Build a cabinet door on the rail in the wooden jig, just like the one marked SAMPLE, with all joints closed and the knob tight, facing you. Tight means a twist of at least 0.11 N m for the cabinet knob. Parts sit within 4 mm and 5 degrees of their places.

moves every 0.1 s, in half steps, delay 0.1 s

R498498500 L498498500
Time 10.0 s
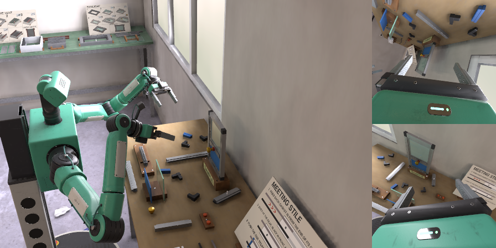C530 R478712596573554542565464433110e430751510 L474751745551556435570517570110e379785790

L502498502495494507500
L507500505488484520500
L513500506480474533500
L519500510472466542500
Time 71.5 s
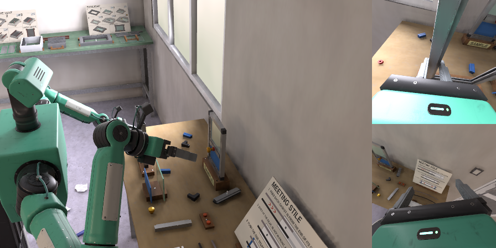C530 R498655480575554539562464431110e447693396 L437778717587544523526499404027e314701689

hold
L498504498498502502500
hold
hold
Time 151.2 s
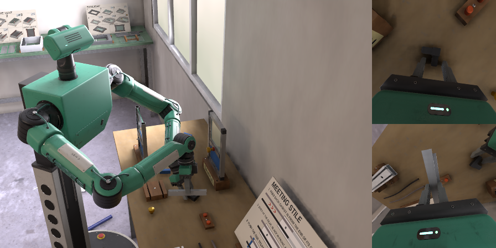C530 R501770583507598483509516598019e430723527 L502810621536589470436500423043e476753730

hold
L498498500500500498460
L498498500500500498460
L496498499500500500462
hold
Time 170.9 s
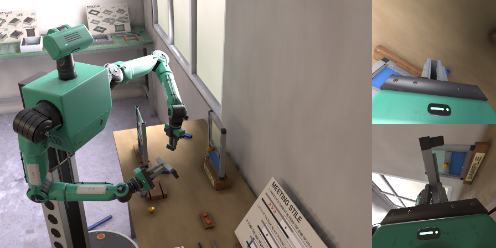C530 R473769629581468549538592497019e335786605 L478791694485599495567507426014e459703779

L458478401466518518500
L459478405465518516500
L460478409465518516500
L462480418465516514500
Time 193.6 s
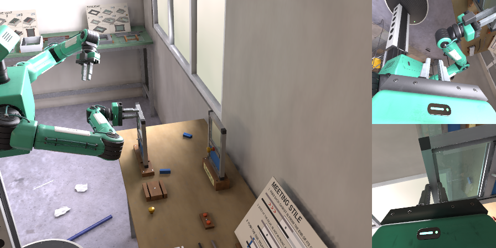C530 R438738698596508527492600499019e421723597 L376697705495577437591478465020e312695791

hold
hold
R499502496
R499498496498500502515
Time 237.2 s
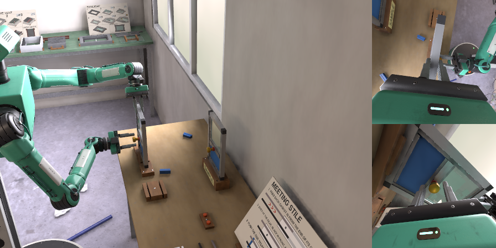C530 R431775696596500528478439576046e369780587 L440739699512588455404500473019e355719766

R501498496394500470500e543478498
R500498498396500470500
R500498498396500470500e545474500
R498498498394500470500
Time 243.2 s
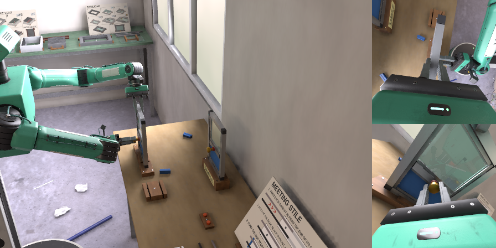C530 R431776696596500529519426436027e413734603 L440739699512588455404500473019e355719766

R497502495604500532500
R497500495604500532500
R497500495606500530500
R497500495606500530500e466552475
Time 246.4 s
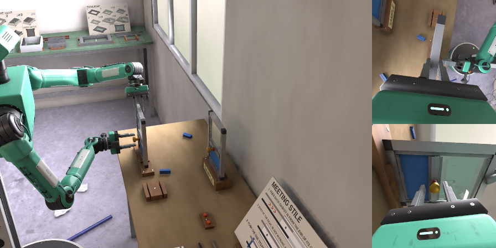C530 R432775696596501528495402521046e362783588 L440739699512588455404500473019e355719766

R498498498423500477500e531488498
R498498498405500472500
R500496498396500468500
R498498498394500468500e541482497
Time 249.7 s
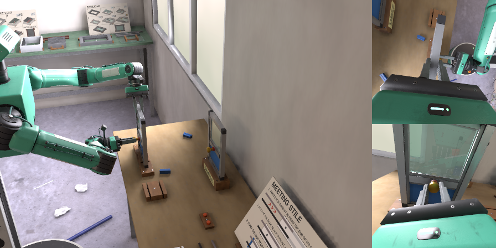C530 R431776696596500529527467410027e410742598 L440739699512588455404500473019e355719766

R498496498504500501500
R498496498525500507494
R498498498550500513500
R496498497580500521500
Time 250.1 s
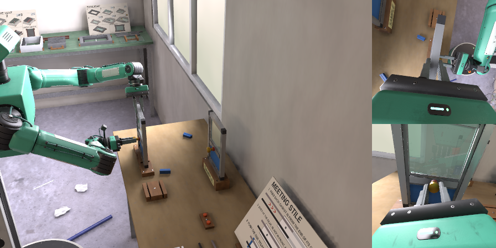C530 R432776696596501529528474408027e410743598 L440739699512588455404500473019e355719767

R496498497599500527500e470548476
R497498495608500530500
R499498496610500533500
R497498495610500533500e463546481
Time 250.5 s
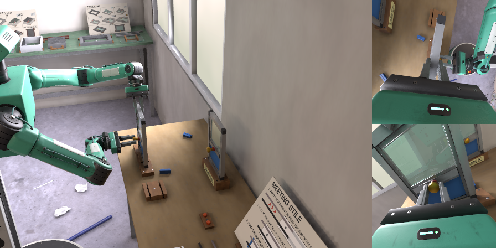C530 R431775696596500529526540412027e404753593 L440739699512588455404500473019e355719766

R496498497610500533500
R496498497610500533500
R496498497608500530500e459540488
R496498497608500530500
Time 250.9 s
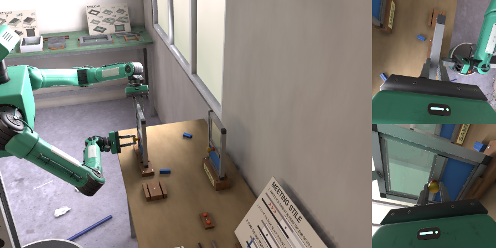C530 R432775696596500529509595469027e395763589 L440739699512588455404500473019e355719767

R496500497610500533500e461534493
R494500497610500533500
R494500497610500533500
R494500497610498533500e458528496
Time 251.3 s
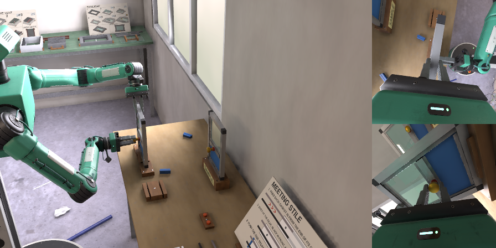C530 R432775696596500528487588546027e387770587 L440739699512588455404500473019e355719766

R494500497608498532500
R494500497589498527500
R494500497567500521500e475514502
R494500499538500513500
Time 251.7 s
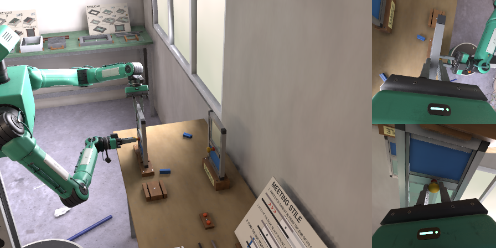C530 R432775695596499528473531591027e378776586 L440739699512588455404500473019e355719766

hold
hold
hold
R494502499513498505500
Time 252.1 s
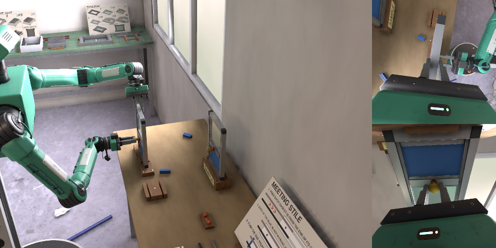C530 R432775695596500528472513595027e377777586 L440739699512588455404500473019e355719766

R494502499529498509500
R494500499544498514500
R494500499554500518500
R494500499550500515500e485508503
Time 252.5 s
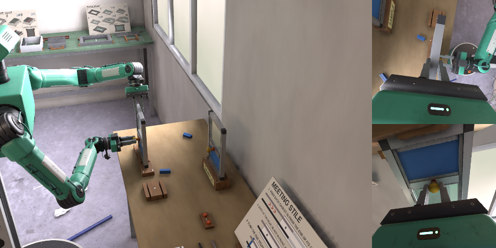C530 R432775695596500528472493596027e374778586 L440739699512588455404500473019e355719766

R494500499539500511500
R494500499521500508500
hold
hold
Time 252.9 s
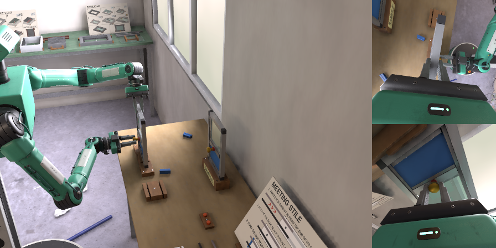C530 R432775695596500528474465590027e371780587 L440739699512588455404500474019e355719766

R494500499523500506500
R494500499543500512500
R494500499533500510500
R494500499513500506500
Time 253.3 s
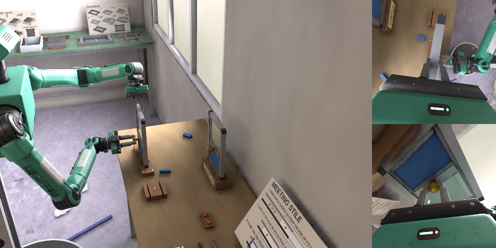C530 R432775695596500528475450583027e369780587 L440739699512588455404500474019e355719766

hold
hold
R494500499523500506500e497500504
R494500501543500512500
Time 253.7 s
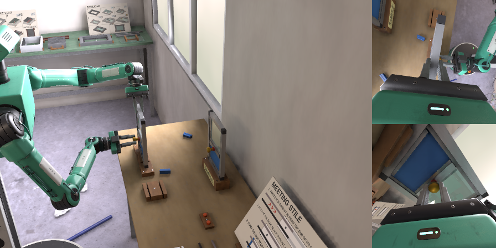C530 R432775695596500528477444580027e368781587 L440739699512588455404500474019e355719766

R494500501535500511500
hold
hold
hold
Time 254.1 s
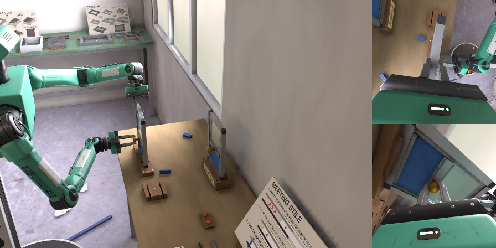C530 R432775695596500528480428567027e367781587 L440739699512588455404500474019e355719766

R494500499500498502515 L498498498500500500521
hold
hold
hold
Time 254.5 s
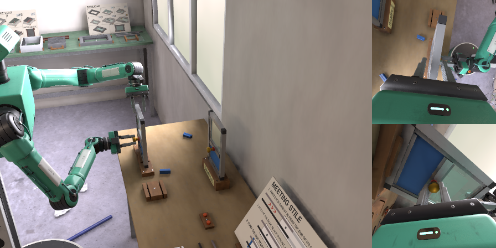C530 R432775695596500529480428566027e367781587 L440739699512588455404500474040e355719766

hold
hold
hold
hold
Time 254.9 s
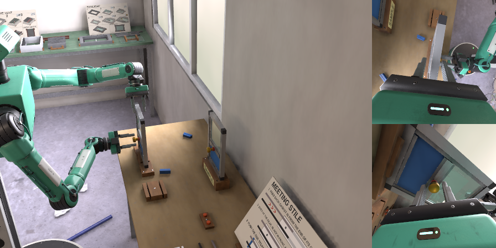C530 R432775695596500529480428566042e367782587 L440739699512588455404500474040e355719766

R485496495 L498484498
R463498489 L498460500
R454492473502500502500 L495440503500498500500
R466480455502498509500e489510461 L490430510
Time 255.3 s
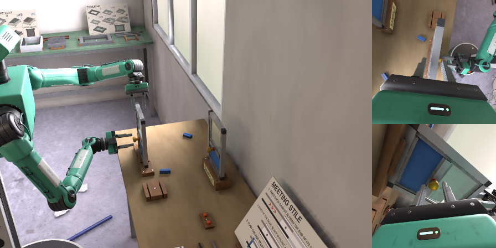C530 R427775694596501529481428567042e365782586 L440734699512588455404500474040e356718766

R491466439501496514500e504504446 L469438513502490500500
R517456428502494523500e516498436 L440456507502478500500
R535452421503494527500e524492435 L415478509504466501500
R542450416503492529500e532486435 L405490519504454499500
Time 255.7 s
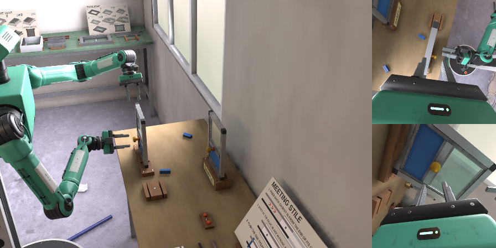C530 R427768681594513532488425565042e364784575 L431723702517589457407500463040e353713771

R544454419502492531460e540480438 L416508533502448498460
R546460419502492535460e545474443 L439530546500446498500
R546470425503494537460e548472450 L465556555498448498500
R547478433503494539500e550468459 L491578557496452497500
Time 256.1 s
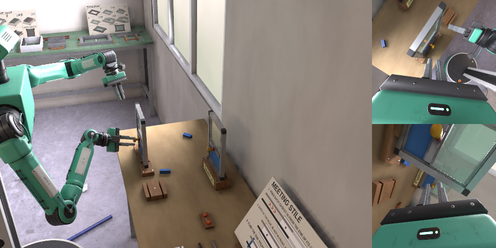C530 R436759665586533538502423563007e371780562 L416727710533589468427502432000e334713781

R543488445501494541500 L512590553496460497500
R539494456501494539500 L526592548497466495500
R534504470501496539500 L531594540497470495500
R528512483501496539500 L534594535497474495500
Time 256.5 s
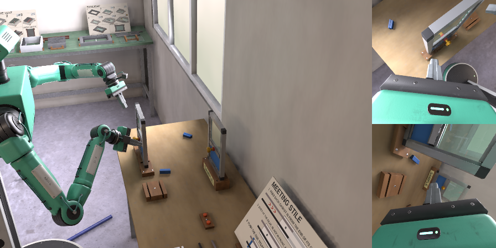C530 R445758654572555542521425563000e381774554 L420746721543587476449501414000e321719784

R521520498499498540500 L537592533499478496500e496532489
R516530511499498540500 L539592530499480496500e503532486
R509536526497498538500 L536580523499484496500
R503544539497498538500 L528564515498488498500
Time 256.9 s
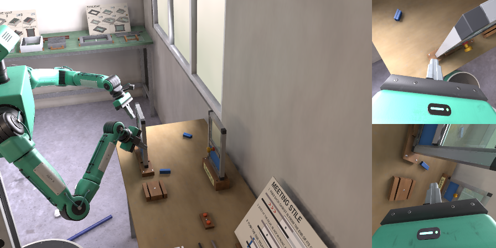C530 R450763655552574543540435564000e387770558 L428765728548586481464500407000e319726783

R496542544498500532500e520492555 L517536509
R493534539497500526500 L506514503500498498500
R493522525499500516500 L500500498500498498500
R496508511
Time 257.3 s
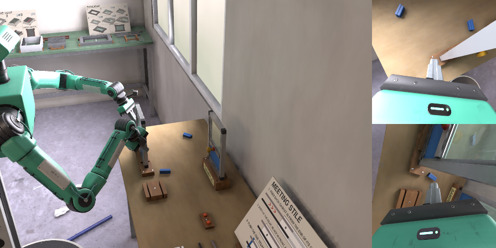C530 R450771664535584541552446566000e391769569 L431773730550585483468500405000e320730781

R496502499500500502500
hold
hold
hold
hold
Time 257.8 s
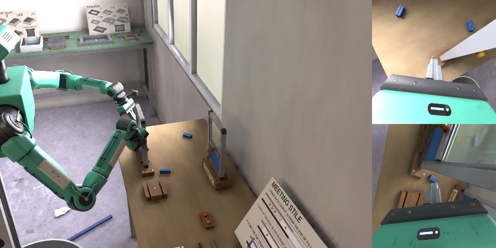C530 R450772665533585541553447566000e391769571 L431772730550585483468500405000e320730781

hold
L499496496
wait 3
R494498509 L502498488
R492498519502500498500 L504496476500502500500
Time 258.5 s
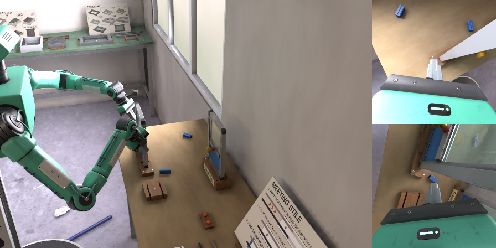C530 R450772665533585541553447566000e391769571 L431772730550585483468500405000e320730781

R492500521 L505496471
R493500515 L505496472
R494498509500502500500 L504498478
R495498507 L503498484
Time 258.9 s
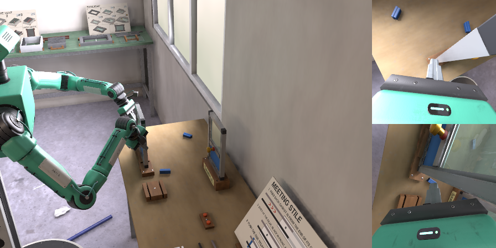C530 R448772669534584542553446566000e390769574 L433772725550585482467500406000e323731779

R495500507 L502498488500502500500
R495498507 L500498488
L500498488
L500498488
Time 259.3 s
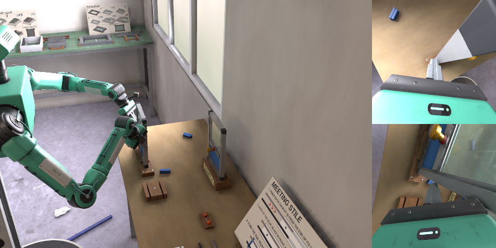C530 R448772671534584541554446565000e390769575 L433772723550585482466500406000e325732778

L500498488
hold
hold
hold
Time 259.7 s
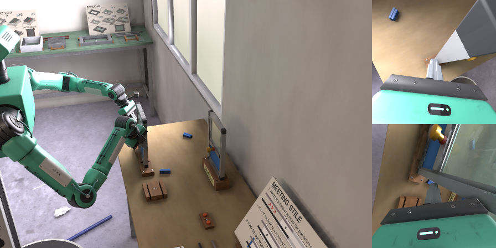C530 R448772671534584541554446565000e390769575 L433772722550585483467500406000e325732778

R499492492 L496492501
R501482484 L494482509
R501462484 L494462509
R500444490 L496444501
R501432496 L498434500
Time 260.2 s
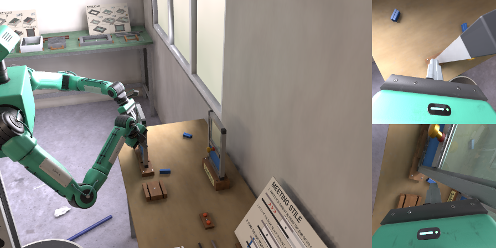C530 R448769669534584542554446565000e391769575 L433768724550585482466500406000e324731779

R500432498e532472516 L500432500
R498432498 L500432498
R498432498 L498430498
R498434498 L499432496e517470505
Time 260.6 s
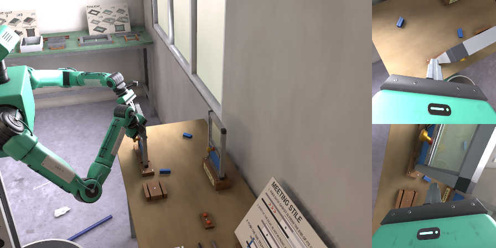C530 R448755669534584541553446565000e397763578 L433755724550585482466500406000e326726780

R498440498 L498440498e515472505
R498460500 L499460496e512486500
R498478502 L499478492
R497490506 L502492488
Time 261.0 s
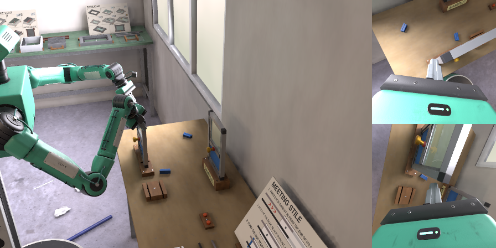C530 R448744669534584542553446565000e402758582 L433743724550585482466500406000e329721781

R497496507 L502496488
R495498507 L500498488
R495498505 L500498488
R495498503
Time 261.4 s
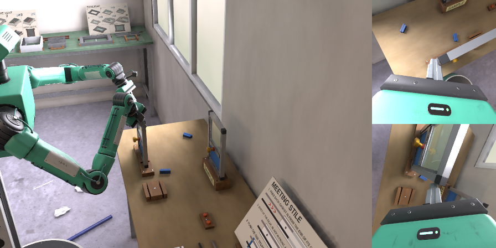C530 R448743671534585541554447565000e402758583 L433742722550585482466500406000e330721780

hold
L499498492498500498500
hold
hold
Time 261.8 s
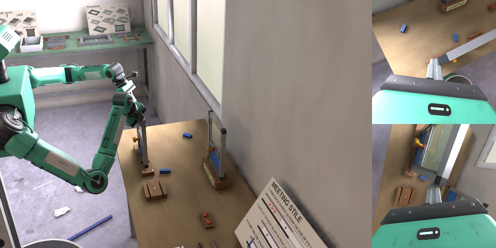C530 R448743671534585541554447565000e402758584 L434742722550585483467500406000e331721780

R499498494 L496498499
R501498486 L495498507
R502498480 L494498513
R502496476 L491494517
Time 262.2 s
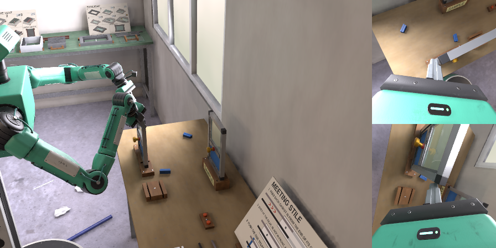C530 R448743670534585541554447565000e402758583 L433743723550584482467500406000e329721781

R499484473 L485484515
R491470472 L479470514
R486458467e520482481 L472458517
R485454463500500500520e534466460 L468452520500500500520
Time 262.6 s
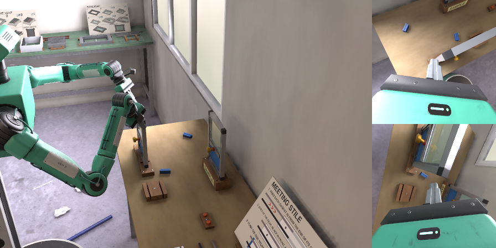C530 R448740665534584542553446565000e402758580 L431740727551584482467500406000e326719783

R488454455e542454441 L467452526
R489454451500500500540e541448432 L466456528500500500540
R490460453500500500530e534452437 L468462529500500500530
R493468462e526456448 L475468526
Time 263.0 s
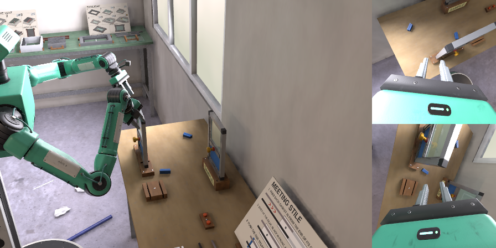C530 R445731657534584541553446565040e410749570 L424731732551584482467500406041e319714786

R496482477e512476468 L485482514
Re504492489 L493492503
L498498498
hold
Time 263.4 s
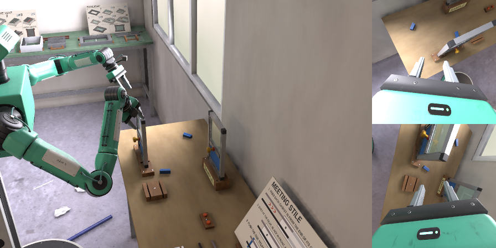C530 R444727652534584541553446565050e413744562 L421727736551584482467500406050e315712788

hold
hold
hold
hold
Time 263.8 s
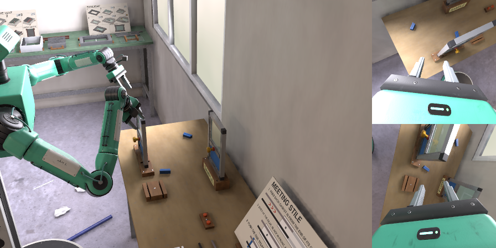C530 R445727652534584541553446566050e413744562 L421727736551584482467500406050e316712788

hold
hold
hold
hold
